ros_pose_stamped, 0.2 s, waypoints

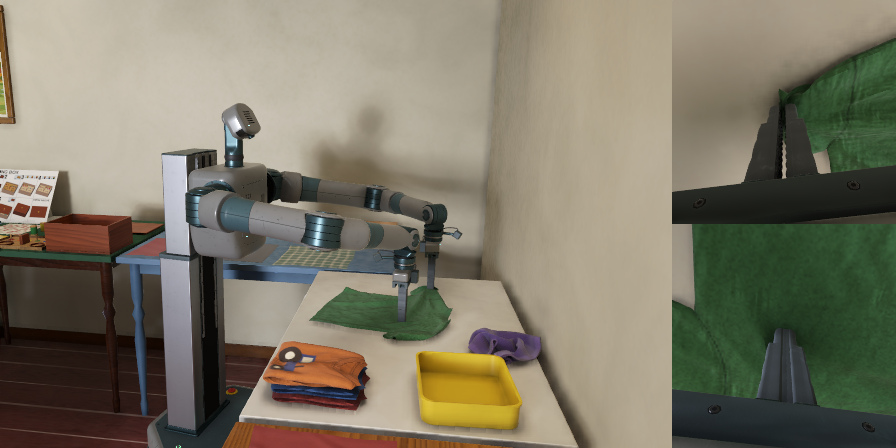R 661 -65 795, 0 0 -100, 0 100 0, 0. L 712 216 818, 0 0 -100, 8 -100 0, 5. Base. Camera 941 -1720 1472, -28 93 -22, 96 29 2
right_pose: {position: {x: 0.6614, y: -0.0647, z: 0.7945}, orientation: {x: 0.000, y: 1.000, z: -0.002, w: 0.001}}
right_gripper: {position: 0.0000}
left_pose: {position: {x: 0.7116, y: 0.2163, z: 0.8182}, orientation: {x: 0.999, y: 0.042, z: 0.000, w: 0.001}}
left_gripper: {position: 0.0049}
base: {forward: 0.0000, left: 0.0000, turn_left: 0.000}

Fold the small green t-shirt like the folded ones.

right_pose: {position: {x: 0.6616, y: -0.0649, z: 0.7927}, orientation: {x: 0.000, y: 1.000, z: -0.001, w: 0.001}}
left_pose: {position: {x: 0.7112, y: 0.2193, z: 0.8180}, orientation: {x: 0.999, y: 0.043, z: -0.001, w: -0.002}}
left_gripper: {position: 0.0068}
base: {forward: -0.0001, left: 0.0001, turn_left: 0.000}
